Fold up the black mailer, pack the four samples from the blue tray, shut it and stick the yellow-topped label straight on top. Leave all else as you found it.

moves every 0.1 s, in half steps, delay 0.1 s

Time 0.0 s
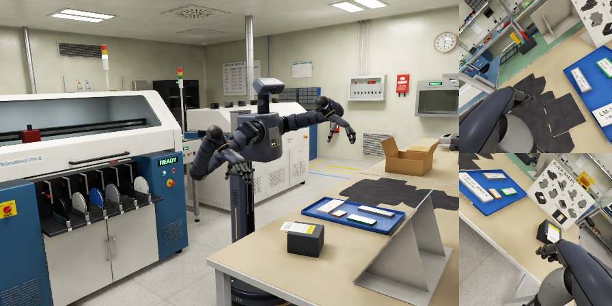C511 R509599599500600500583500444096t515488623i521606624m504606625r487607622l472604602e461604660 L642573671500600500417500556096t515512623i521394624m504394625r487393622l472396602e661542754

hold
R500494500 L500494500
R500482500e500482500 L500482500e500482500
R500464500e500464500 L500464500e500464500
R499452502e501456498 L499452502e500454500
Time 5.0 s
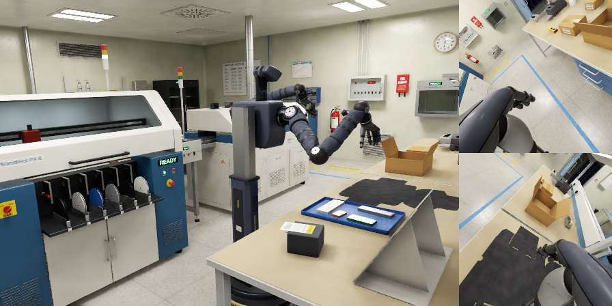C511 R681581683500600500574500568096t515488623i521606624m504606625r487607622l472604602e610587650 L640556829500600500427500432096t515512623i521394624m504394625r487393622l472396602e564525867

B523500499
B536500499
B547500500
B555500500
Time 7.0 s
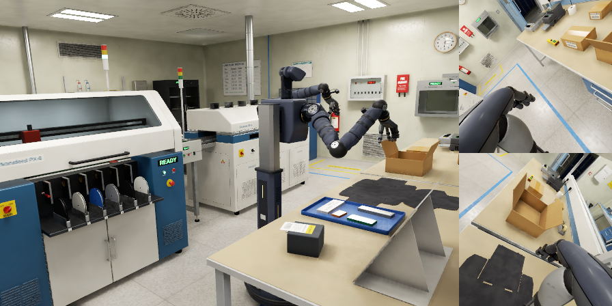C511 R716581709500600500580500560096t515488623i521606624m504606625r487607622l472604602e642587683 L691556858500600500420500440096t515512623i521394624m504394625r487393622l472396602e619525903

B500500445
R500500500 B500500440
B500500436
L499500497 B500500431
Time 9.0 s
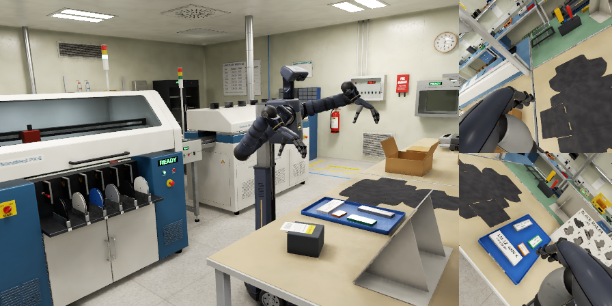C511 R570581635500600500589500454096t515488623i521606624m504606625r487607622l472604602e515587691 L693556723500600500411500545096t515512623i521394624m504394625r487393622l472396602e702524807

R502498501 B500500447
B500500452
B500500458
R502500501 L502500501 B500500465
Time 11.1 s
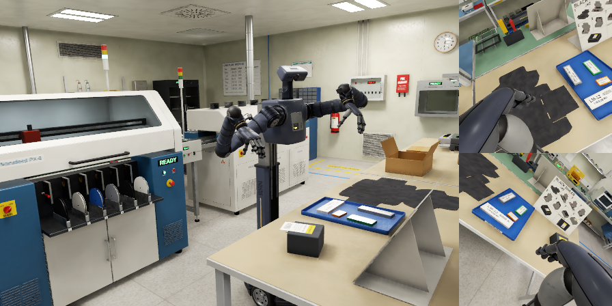C511 R529581645500600500573500432096t515488623i521606624m504606625r487607622l472604602e491587713 L660560694461592492429476566096t515512623i521394624m504394625r487393622l472396602e706530778

L444486489494482576500e517532522
L448470489497478584500e515532521
L457456488498474591500e518536529
L471442486502470598500e517538531
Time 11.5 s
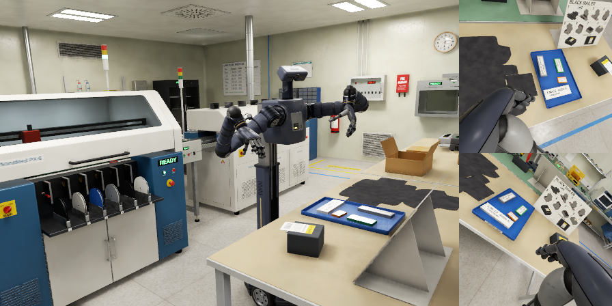C511 R529581645500600500574500432096t515488623i521606624m504606625r487607622l472604602e491587713 L645556691420557481444441559096t515512623i521394624m504394625r487393622l472396602e709536782

L493428482506466605500e516544533
R500500500 L518420477510462609500e516544535
L545418476512460614500e513540536
L576424474515458617500e511546540
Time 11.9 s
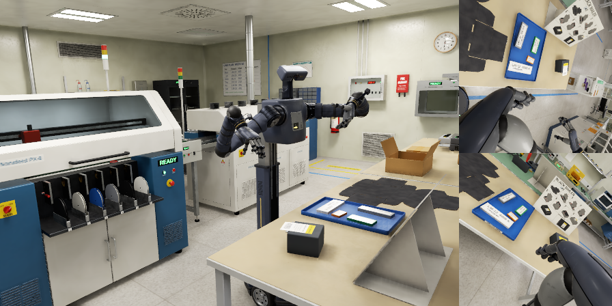C511 R529581645500600500574500432096t515488623i521606624m504606625r487607622l472604602e491587713 L643538686410488458490412547096t515512623i521394624m504394625r487393622l472396602e713545789

L609436474518456621500e509548541
L638458478521456624500e508544543
L659482485523456625500
L675512492523454625500
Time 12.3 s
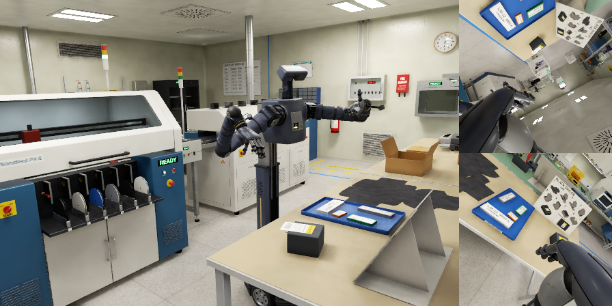C511 R529581645500600500573500432096t515488623i521606624m504606625r487607622l472604602e491587713 L667523679468436430554427542096t515512623i521394624m504394625r487393622l472396602e715554798

L683542504521452624500
L680574520520450622500
L671600538517450618500
L656620553514448615500
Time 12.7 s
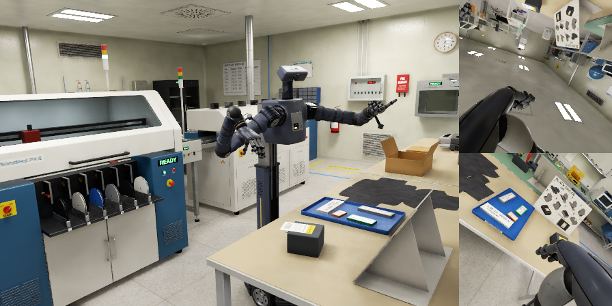C511 R529581645500600500573500432096t515488623i521606624m504606625r487607622l472604602e491587713 L710532679551459424579486560096t515512623i521394624m504394625r487393622l472396602e716561808

L637634567513446612500
L612642578514446606500
L587642587512446599500
L563634592508446595500e493518536
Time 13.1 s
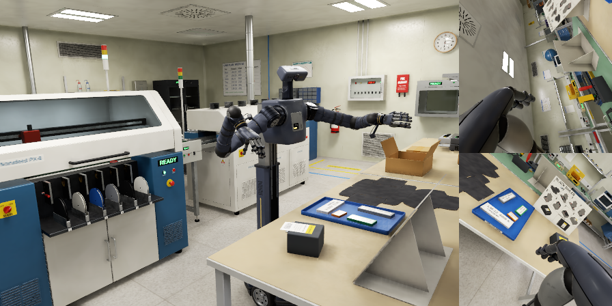C511 R529581645500600500573500432096t515488623i521606624m504606625r487607622l472604602e491587713 L741563694583527452539532586096t515512623i521394624m504394625r487393622l472396602e715568817

L543620594506444589500e493516536
L525600589503446584500e493516527
L511580581500450576500e492516525
L500566572500454567500e493514521
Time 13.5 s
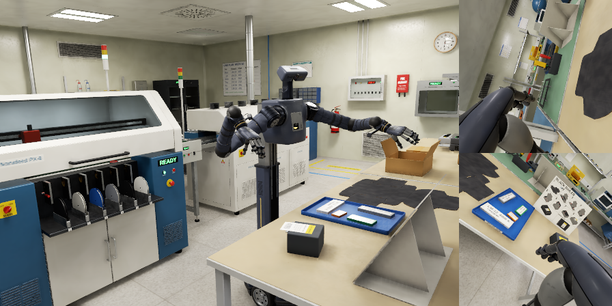C511 R529581645500600500573500432096t515488623i521606624m504606625r487607622l472604602e491587713 L751592716558580484477534591096t515512623i521394624m504394625r487393622l472396602e713572825

L492554564502458557500e494512519
L488544554503464549500e494510515
L486534544502470540500
L487524536503476529500
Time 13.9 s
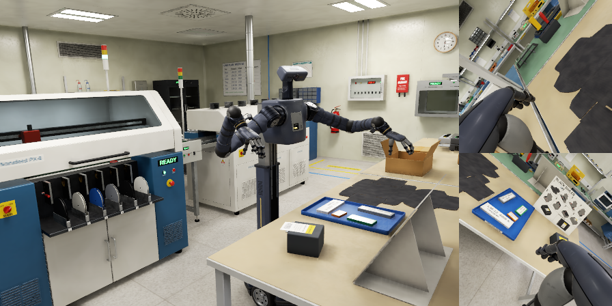C511 R529581645500600500573500432096t515488623i521606624m504606625r487607622l472604602e491587713 L748605731519598497438514577096t515512623i521394624m504394625r487393622l472396602e711575830

L491518527503482523500
L493510517503490514500
L497504507501496507500
hold
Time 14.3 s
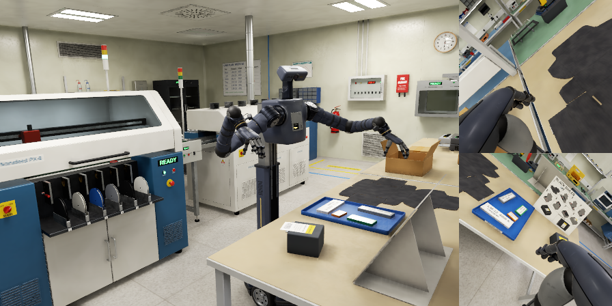C511 R529581645500600500573500432096t515488623i521606624m504606625r487607622l472604602e491587713 L745609737501600500426501567096t515512623i521394624m504394625r487393622l472396602e711576832

L500500500
hold
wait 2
R503502499
R508506497501502498500
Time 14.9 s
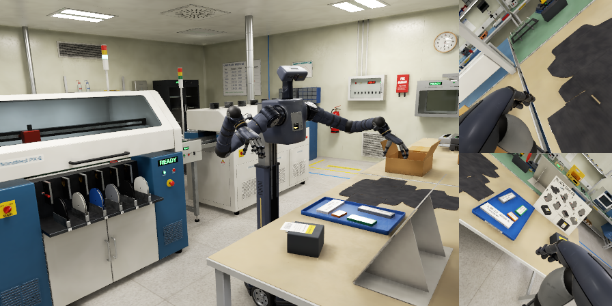C511 R529581645500600500573500432096t515488623i521606624m504606625r487607622l472604602e491587713 L745610737500600500426500567096t515512623i521394624m504394625r487393622l472396602e711576832

R513512495504502495500e508510492
R518518493507502494500e511514489
R524522489507502494500e514514488
R531526487507502494500e516516487
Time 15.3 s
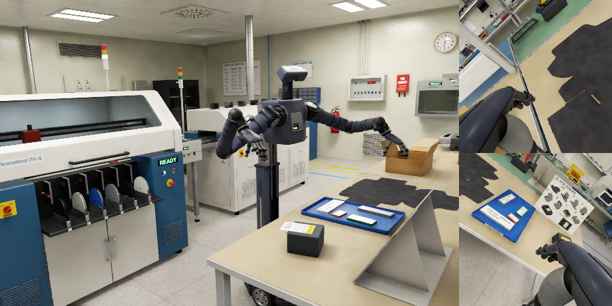C511 R533584643503600503572500431096t515488623i521606624m504606625r487607622l472604602e493588712 L745610737500600500426500567096t515512623i521394624m504394625r487393622l472396602e711576832

R539532486509504493500e521520485
R546534485510504491500e525524482
R553536483510502491500e528524479
R562538483511502489500e532526477
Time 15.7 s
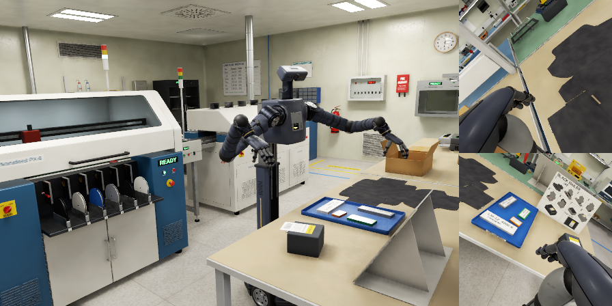C511 R542591640509599511571501430096t515488623i521606624m504606625r487607622l472604602e497592708 L745610737500600500426500567096t515512623i521394624m504394625r487393622l472396602e711576832

R571538482513502490500e535526474
R578538485512502492500e539524471
R584538486512502492500e543524470
R592536489511502494500e546522469
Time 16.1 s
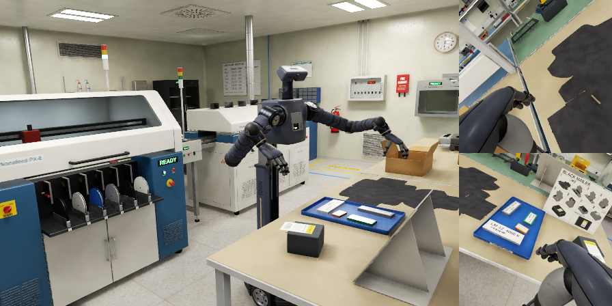C511 R559600637515597520570504429096t515488623i521606624m504606625r487607622l472604602e505598702 L745609737500600500426500567096t515512623i521394624m504394625r487393622l472396602e711576832

R600532490511500494500e547520466
R605530494510498496500e551518463
R607526498510498498500e555514463
R613520500507498499500e557510463
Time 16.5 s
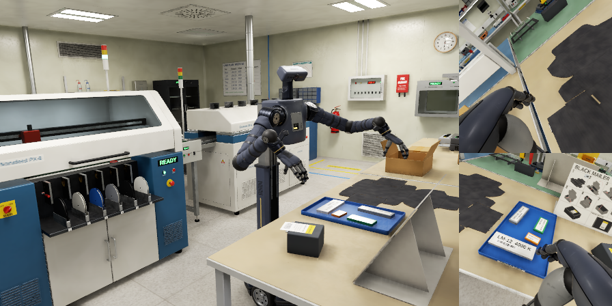C511 R581607636518594529571508430096t515488623i521606624m504606625r487607622l472604602e515602694 L745610737500600500426500567096t515512623i521394624m504394625r487393622l472396602e711576832

R613516505504498500500
R613514509503498499500
R612510513502496501500
R609506516498496504500e556492461
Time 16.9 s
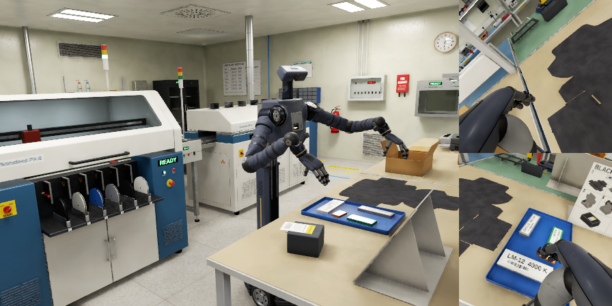C511 R606611637517593534572511432096t515488623i521606624m504606625r487607622l472604602e528603686 L745610737500600500426500567096t515512623i521394624m504394625r487393622l472396602e711576832

R603502518496496505500e551486461
R598500520494498504500e552484464
R592498519492498503500e551482467
R585498521491498505500e548476468
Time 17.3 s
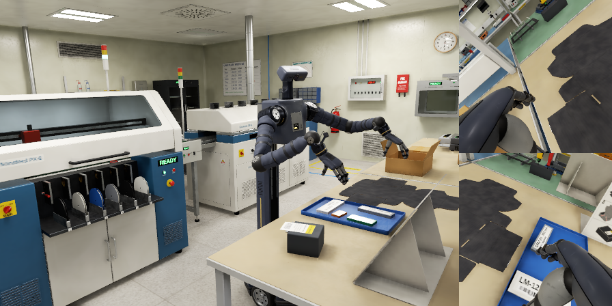C511 R629612641512594531574513434096t515488623i521606624m504606625r487607622l472604602e540600677 L745610737500600500426500567096t515512623i521394624m504394625r487393622l472396602e711576832

R578496520489498506500e546474469
R571496517487498505500e543472470
R563496516487498505500e540472473
R555496513487498505500e536470476
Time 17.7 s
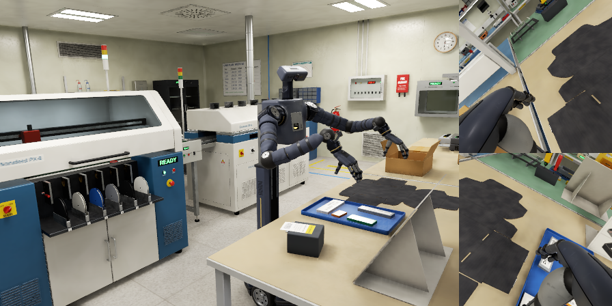C511 R645611645507597523575511434096t515488623i521606624m504606625r487607622l472604602e551594670 L745610737500600500426500567096t515512623i521394624m504394625r487393622l472396602e711576832

R548496510485500505500e531470478
R542496509486500503500e528472481
R536496507486500503500e524474484
R531496504486500503500e521474485
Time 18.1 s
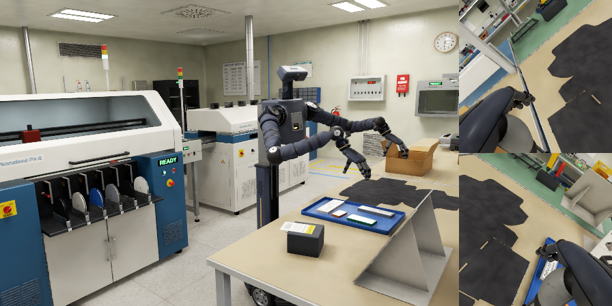C511 R655610646503599513575507434096t515488623i521606624m504606625r487607622l472604602e559588665 L745610737500600500426500567096t515512623i521394624m504394625r487393622l472396602e711576832

R525498502488500502500e519474486
R520498500490500502500e515478489
R516496498490500502500e515482491
R513498499493500501500e511486494
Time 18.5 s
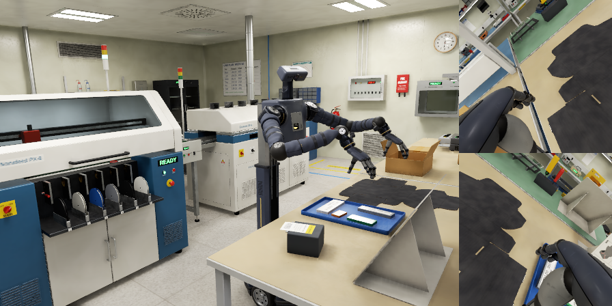C511 R661610646500600504574502433096t515488623i521606624m504606625r487607622l472604602e563582662 L745610737500600500426500567096t515512623i521394624m504394625r487393622l472396602e711576832

R509498499496500500500e506488496
R504498500496500500500e503492497
Re501496498
R500500500
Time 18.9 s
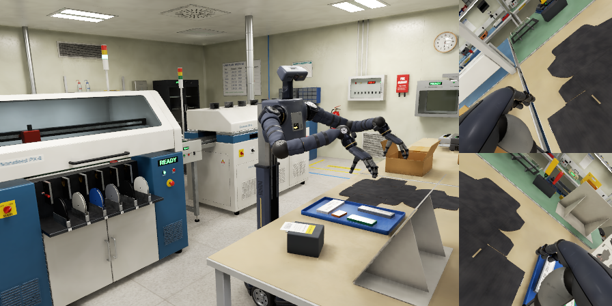C511 R662610646500600500574500433096t515488623i521606624m504606625r487607622l472604602e565580661 L745610737500600500426500567096t515512623i521394624m504394625r487393622l472396602e711576832

hold
hold
R523538492508500508500 L509538478508500508500
R546576483515500515500 L521576457513500514500
R552590481514500517500 L524590449515500515500
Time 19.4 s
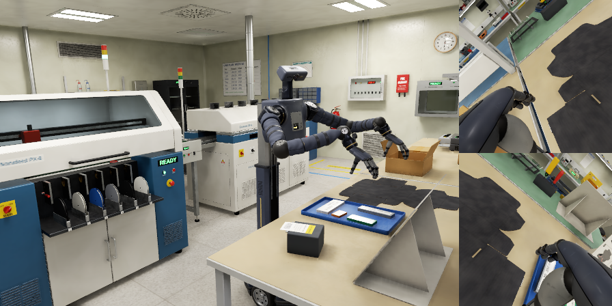C511 R664612646498600502574503433096t515488623i521606624m504606625r487607622l472604602e568580661 L745612736498600502426497567096t515512623i521394624m504394625r487393622l472396602e711577829

R542584483512500514500 L522584459512500514500
R523574492506500507500 L509576478508500508500
R506562501501500503500 L501564494
R499550502 L497550501
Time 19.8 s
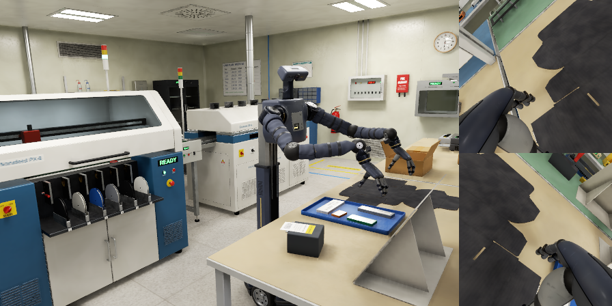C511 R673631642487598512573517434096t515488623i521606624m504606625r487607622l472604602e581584666 L749631727487598512427483566096t515512623i521394624m504394625r487393622l472396602e709582814

R500538500 L499536502
R501532498 L500530500
R500528500 L500528500
R499514502 L500516500500500500500
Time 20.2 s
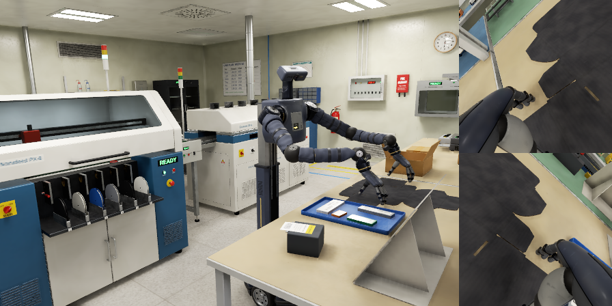C511 R673641642487598512573518434096t515488623i521606624m504606625r487607622l472604602e582587668 L749640728488599512427483566096t515512623i521394624m504394625r487393622l472396602e707585813

hold
hold
hold
R500510500 L500508500
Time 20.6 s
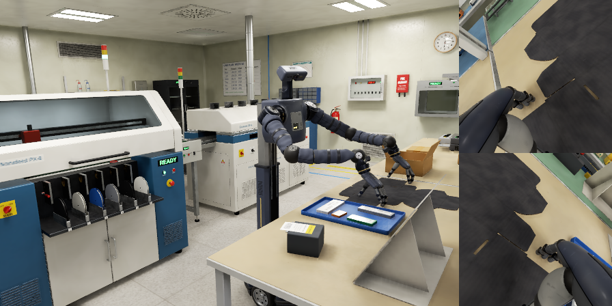C511 R673642642488599511573516434096t515488623i521606624m504607625r487607622l472604602e582588669 L749642727488599511427484566096t515512623i521394624m504394625r487393622l472396602e707586813

R500512500 L500512500
hold
hold
R488508508 L490508509503498503500
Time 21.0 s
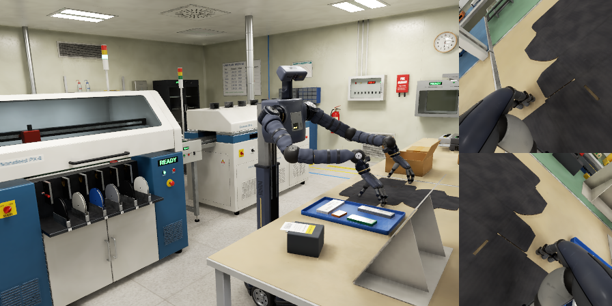C511 R673642642488599510573516434096t515488623i521606624m504606625r487607622l472604602e582588669 L749642727489599510427485566096t515512623i521394624m504394625r487393622l472396602e706586813

R475506518503498503500m501501501e472500490 L477504518m501499501
R461504529 L463504530
R451504538m501495502 L452504541
R449506543m500494502 L448504545m500505502
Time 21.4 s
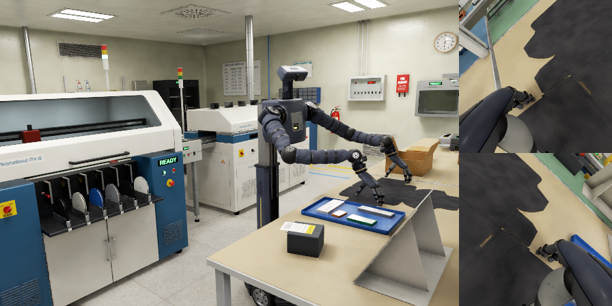C511 R669642646488599510574516435096t515488623i521606624m504611624r487607622l472604602e576589667 L745642730489599511426485565096t515512623i521394624m504390625r487393622l472396602e706587818

R449506543 L450506546e496496555
R451506544m500494501 L450506546m500505501
R449506543m500494501 L450506546m500506501
R449506543 L450506546m500506501
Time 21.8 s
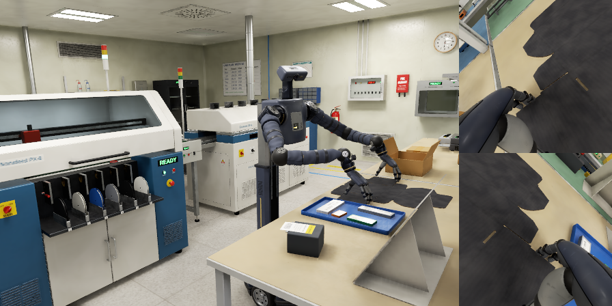C511 R658642655488599510574515435096t515488623i521606624m505609625r487607622l472604602e565591667 L734642740489599510426485565096t515512623i521394624m504391625r487393622l472396602e705587830

R449506543m499494501 L447506547m500506501
R451506544 L447506547
R451506544 L450506546m499505501
R449506543 L450504546m499505501
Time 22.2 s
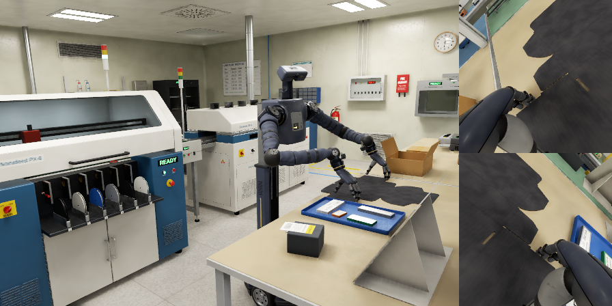C511 R648642664488599510574515435096t515488623i521606624m504606625r487607622l472604602e554591667 L723642749489599510426485566096t515512623i521394624m504393625r487393622l472396602e703586841

R450506542 L451504544
R459506535e470494500 L460506537
R469506528e477492497 L468506530
R473506523m500497501 L475506524
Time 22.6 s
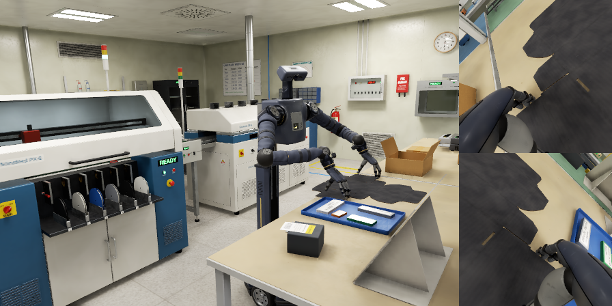C511 R638642672488599510574515435096t515488623i521606624m504606625r487607622l472604602e546591668 L714642758489599510426485565096t515512623i521394624m504395625r487393622l472396602e701584850

R477502518 L478502521
R488484508 L486484507
R505462493503496499500m501497501 L492464488500498500500m501503500e511490489
R529450469496482490500m500501500 L483460454495498496500m501499499
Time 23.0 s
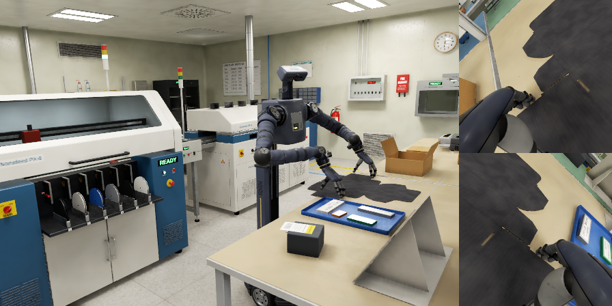C511 R634641676487599511574516435096t515488623i521606624m504604626r487607622l472604602e543590668 L709641762488599511426484565096t515512623i521394624m503397626r487393622l472396602e700582853

R545450452490470483500m500503499 L464472426491500490500m500496499
R551452441488464477500m500503499 L452480414488502486500
R552454439489464476500 L446482416488500486500
R554452440487464475500 L435488429488500486500
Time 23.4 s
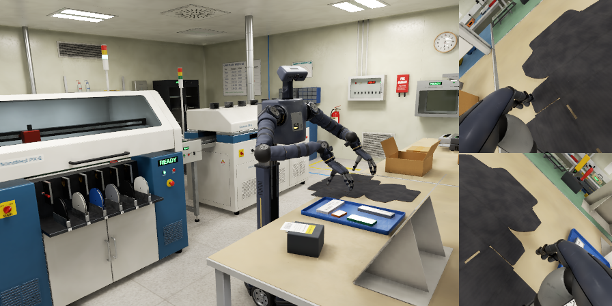C511 R643630666498600503587504450096t515488623i521606624m504605625r487607622l472604602e543584665 L703634747495600505425493566096t515512623i521394624m504395625r487393622l472396602e701589842

R553456442488466477500 L421496440488500486500
R533472464493480486500 L410502455488500486500e469548439
R511490489496494494500 L404504466488500486500e465546444
L400506470488500488500e456548444
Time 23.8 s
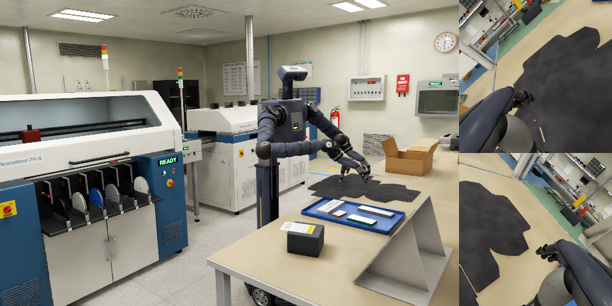C511 R654621655512599496595487471096t515488623i521606624m504606625r487607622l472604602e545580662 L687633734505600496425506566096t515512623i521394624m504394625r487393622l472396602e696600826

L405506473489500489500e455546448
L444504483494500493500
L483502495
hold
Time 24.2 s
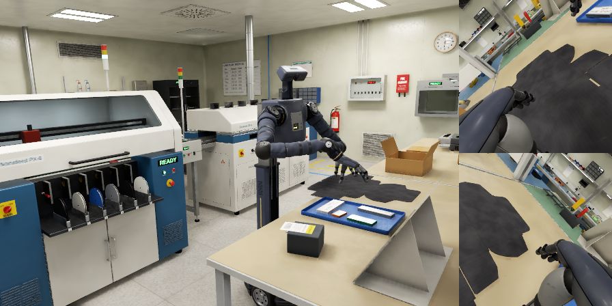C511 R654621655513599496595486472096t515488623i521606624m504606625r487607622l472604602e544581662 L669633728513598489426517565096t515512623i521394624m504394625r487393622l472396602e688609815

R502500501
hold
hold
R500500500 B495500500
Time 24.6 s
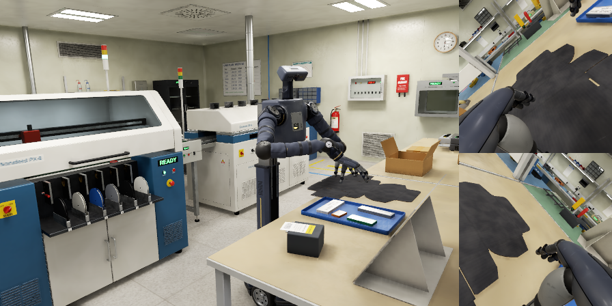C511 R654621655513599496595486472096t515488623i521606624m504606625r487607622l472604602e544581662 L669634728513599489426517565096t515512623i521394624m504394625r487393622l472396602e688609815

R502500501 B483500503
B470500507
B464500509
B468500508
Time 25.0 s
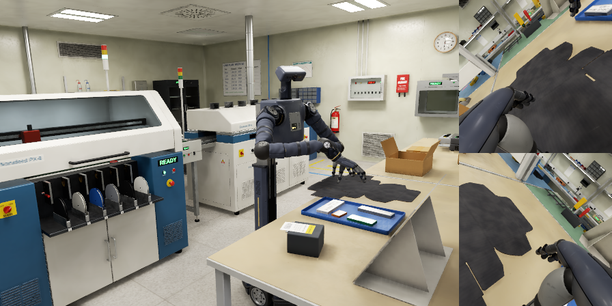C511 R651622660513599496595487472096t515488623i521606624m504606625r487607622l472604602e541581667 L665634732513599489425516564096t515512623i521394624m504394625r487393622l472396602e682609821

B481500505
L507506494500500500500
hold
hold
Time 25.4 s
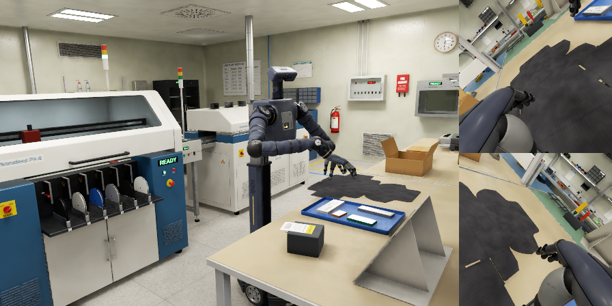C511 R645620668514599496596486474096t515488623i521606624m504606625r487607622l472604602e536581672 L658633741514598489424518563096t515512623i521394624m504394625r487393622l472396602e675609829

hold
hold
hold
hold
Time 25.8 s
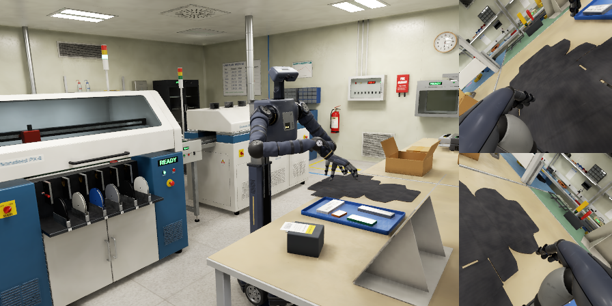C511 R646621668513599496596486474096t515488623i521606624m504606625r487607622l472604602e536581672 L658634741514598489424518563096t515512623i521394624m504394625r487393622l472396602e675609829

hold
Re501514507
Re504534517
Re507546525
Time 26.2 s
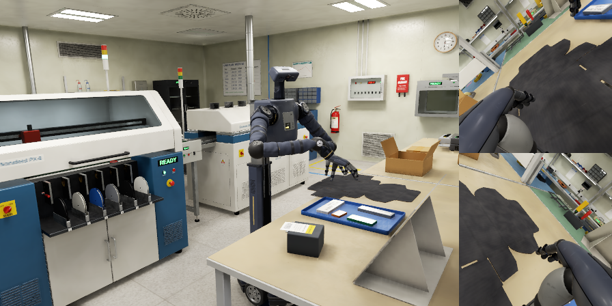C511 R646621667513599496596486474096t515488623i521606624m504606625r487607622l472604602e536582673 L659634740513598489424517563096t515512623i521394624m504394625r487393622l472396602e675609829

R502500501e509550530
Re513550531
Re514552534
Re517552538
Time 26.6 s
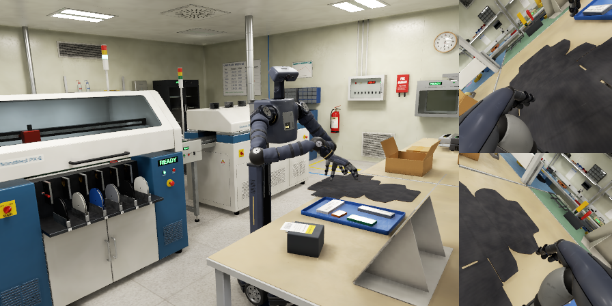C511 R646621667513599496596486474096t515488623i521606624m504606625r487607622l472604602e538592679 L658634740513598489424518563096t515512623i521394624m504394625r487393622l472396602e675609829

Re518544534
hold
R500500500
hold
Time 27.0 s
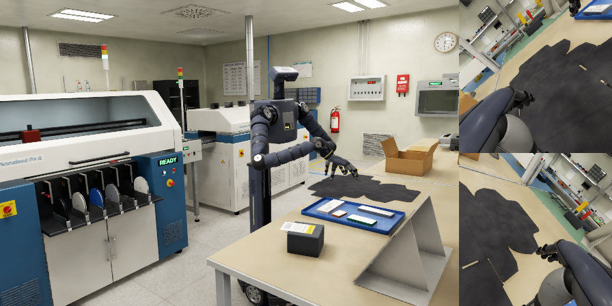C511 R646621667513599496596486474096t515488623i521606624m504606625r487607622l472604602e541601685 L658634741513598489424518563096t515512623i521394624m504394625r487393622l472396602e675609829

hold
hold
Rt511507502i500505498m500502500
Rt542533499i502512495m500510498r499506498l499501499
Rt558562483i504526484m500530490r498514495l496506496
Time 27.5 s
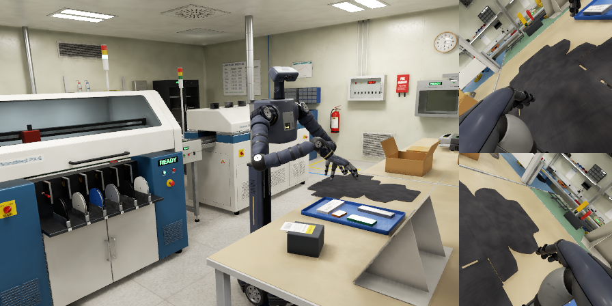C511 R646621667513599496596486474096t518489624i521607624m504606625r487607622l472604602e541601685 L658634741513598489424518563096t515512623i521394624m504394625r487393622l472396602e675609829

Rt543583463i505532475m500540481r497527485l492513490
Rt500584453i503522481m500527485r496529481l491515487
Rt479555467m500512490l493512489
Rt484520490i501505495m500507493l496507492
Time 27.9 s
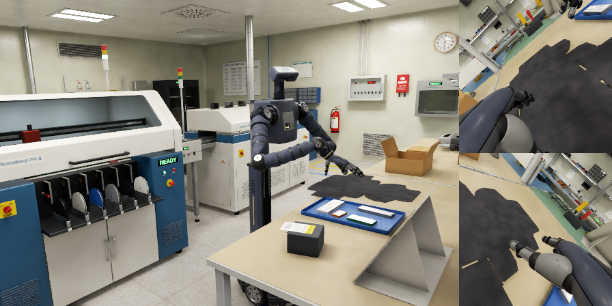C511 R646621667513599496596486474048t579579587i526637604m504646609r484635607l465615595e541601685 L658634740513598489424518563096t515512623i521394624m504394625r487393622l472396602e675609829

Rt492503501i501503497m500501500l498504495
Rt494495509i502493506m500461521r501481514l499498501
Rt489488514i503484513m501407510r504429518l503466515
Rt482482515i502474517m501399462r507400482l513428500
